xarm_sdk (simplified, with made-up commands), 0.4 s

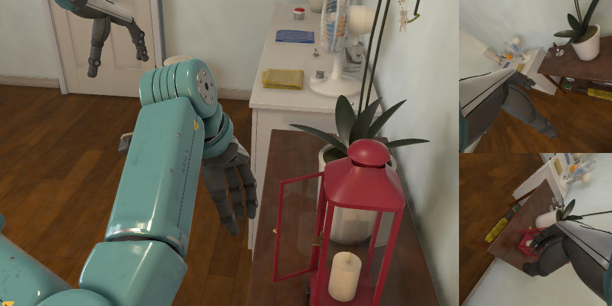R 374 -451 307, -9 -40 -91, 91 34 -23, 36, tips 15 20 124, 24 70 126, 6 72 125. L 467 -72 421, 0 0 -100, -100 0 0, 96, tips 15 12 123, 21 -106 124, 4 -106 125. Camera -4 -759 713, 64 56 -52, 65 -76 0
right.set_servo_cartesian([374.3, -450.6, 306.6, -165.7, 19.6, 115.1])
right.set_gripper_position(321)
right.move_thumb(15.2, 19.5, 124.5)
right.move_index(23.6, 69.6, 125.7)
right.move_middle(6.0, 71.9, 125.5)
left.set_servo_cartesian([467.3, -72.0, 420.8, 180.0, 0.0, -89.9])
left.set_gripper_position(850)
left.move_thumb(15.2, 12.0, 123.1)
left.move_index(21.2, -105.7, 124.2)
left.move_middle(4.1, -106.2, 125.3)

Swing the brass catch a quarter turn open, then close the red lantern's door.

right.set_servo_cartesian([394.5, -447.2, 281.6, -153.9, 26.8, 131.8])
right.set_gripper_position(201)
right.move_thumb(15.2, 27.5, 124.0)
right.move_index(23.7, 64.3, 125.2)
right.move_middle(6.0, 65.0, 125.5)
left.set_servo_cartesian([467.3, -72.0, 420.8, 180.0, 0.0, -90.0])
